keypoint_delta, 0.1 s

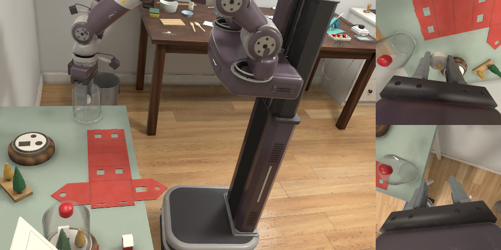R -308 617 1274, -31 91 -27, -67 0 75, 50. L -232 631 977, -1 100 -1, -15 -1 -99, 36. Base. Camera 800, 8 57 82, 99 -15 0

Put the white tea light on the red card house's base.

R500500500500500500500500500 L534487525505500511499500492
